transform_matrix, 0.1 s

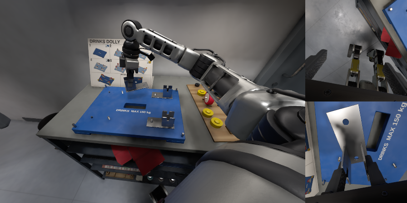R 527 -194 999, 7 18 -98, -96 29 -1, 36. L 359 179 1108, 0 0 -100, 0 -100 0, 110. Base. Head -34 42. Camera 110 -47 1257, 62 -42 -67, -56 -83 0
right matrix: -0.282 -0.957 0.070 0.527 -0.939 0.291 0.182 -0.194 -0.194 -0.014 -0.981 0.999; gripper: 0.036
left matrix: 1.000 0.000 0.001 0.359 0.000 -1.000 0.001 0.179 0.001 -0.001 -1.000 1.108; gripper: 0.110
base: 0.000 0.000 0.000
head: -0.593 0.731

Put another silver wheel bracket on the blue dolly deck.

right matrix: -0.414 -0.904 0.112 0.573 -0.884 0.428 0.188 -0.163 -0.218 -0.021 -0.976 0.994; gripper: 0.026
left matrix: 1.000 0.000 0.000 0.359 0.000 -1.000 0.000 0.179 0.000 0.000 -1.000 1.108
